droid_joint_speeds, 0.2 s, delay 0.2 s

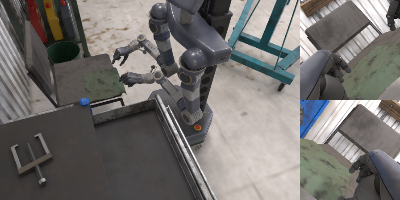R joints 65 -17 7 112 77 -89 -84, 337 -322 534, 60 17 -78, 75 21 62, 35, tips 15 12 124, 15 81 125, 6 44 74, -10 40 66, -21 39 60. L joints -55 -7 -17 104 -66 -51 67, 337 -128 532, 57 -26 -78, -70 34 -62, 35, tips 15 -12 125, 15 -81 125, 6 -44 75, -10 -40 66, -21 -39 59. Torso joints 239. Camera 544 932 1664, -21 -60 -77, -94 33 0

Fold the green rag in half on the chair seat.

[0.03, 0.10, 0.05, -0.74, 0.37, -0.15, -0.62, 0.64, 0.000, 0.000, 0.000, 0.000, 0.000, 0.000, 0.000, 0.000, 0.000, 0.000, 0.000, 0.000, 0.000, 0.000, 0.000, -0.09, 0.05, -0.03, -0.71, -0.97, -0.29, 1.17, 0.64, 0.000, 0.000, 0.000, 0.000, 0.000, 0.000, 0.000, 0.000, 0.000, 0.000, 0.000, 0.000, 0.000, 0.000, 0.000, 0.000]
